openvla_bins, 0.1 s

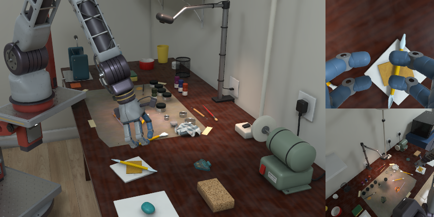R -59 109 1172, 34 89 30, -21 38 -90, 22, tips 18 -19 130, 18 19 131, -18 19 131, -18 -19 131. Base. Camera 648, 0 -92 -40

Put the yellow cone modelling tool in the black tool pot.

128 120 146 128 110 122 45 128 128 128 128 128 128 128 128 128 128 128 128 128 128 128
